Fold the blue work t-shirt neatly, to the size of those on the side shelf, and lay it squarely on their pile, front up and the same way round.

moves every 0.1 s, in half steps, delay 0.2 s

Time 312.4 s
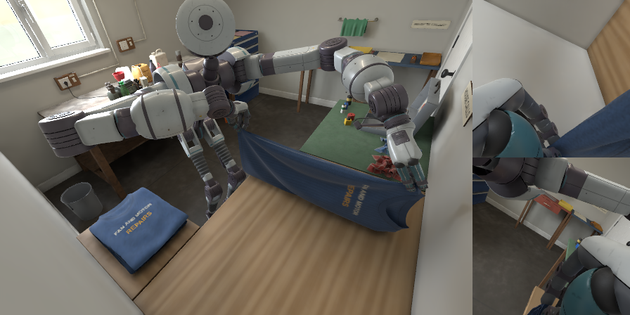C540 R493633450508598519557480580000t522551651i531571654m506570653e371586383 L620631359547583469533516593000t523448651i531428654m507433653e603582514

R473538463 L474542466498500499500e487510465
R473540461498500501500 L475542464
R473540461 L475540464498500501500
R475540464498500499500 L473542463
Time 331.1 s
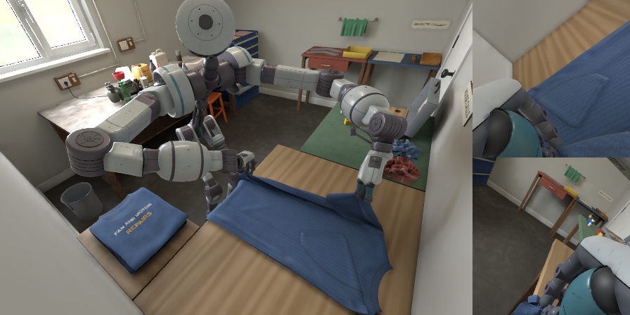C540 R498691442512598517557479580000t523552651i531569654m506567653e382600378 L603666380511599498551496586000t520445650i531431655m505435652e605616514

R493496488507500498500e478504504 L466490451499500496500
R491498489505500497500e482502505 L467494453500500494500
R491498489505500495500e484502506 L465504453
R493500488505500495500e482506505 L468504452499502496500
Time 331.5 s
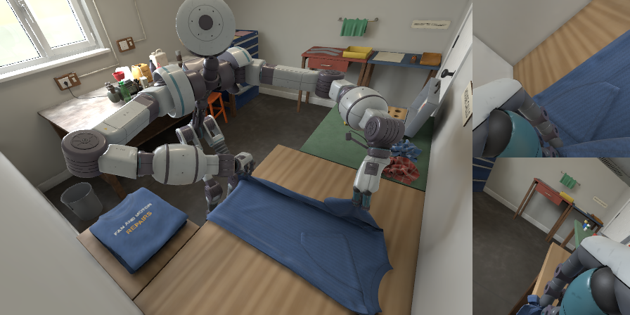C540 R497690440514597521556475579000t523552651i531569654m506567653e377602379 L597664370514599498551494586000t520445651i532432655m505435653e601613504

R493502488505500497500e480514505 L467510453500502494500
R493500488505500497500e477516506 L467506453
R491502489505500497500e477516506 L467514455499500496500
R493504490505500495500e482512505 L469518456499500496500
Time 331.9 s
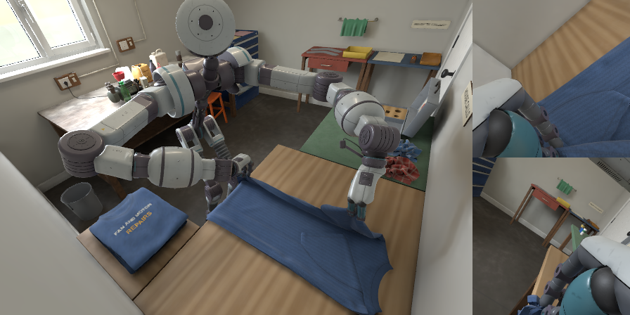C540 R495689438517596524555470578000t523552651i531569654m506567653e374603380 L590665360518598498551492585000t520445651i532432655m505435653e596612494

R494506490505500495500 L472524459500500494500
R495506488505502497500 L473522461500500494500
R493508490505502497500e493504504 L473526463
R492508492505500495500e495500503 L474530466499500496500
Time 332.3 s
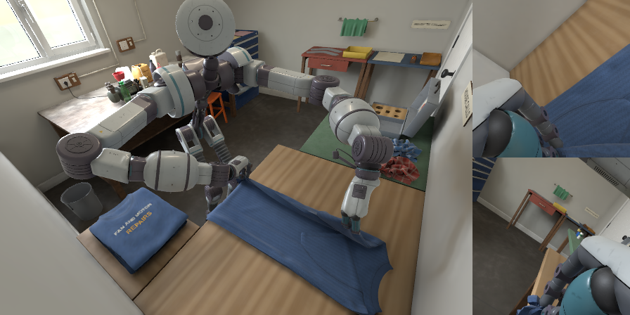C540 R494690436520594528554466577000t523552651i532569654m506567653e370606381 L583669352521598498551491585000t520445651i532432655m505435653e589613485

R494508492505500495500e495504503 L476532468500502494500
R496508493505500497500e495510503 L479536471
R496510493505500497500e495512503 L480538474499500496500
R496510493505500497500 L484540477499500496500
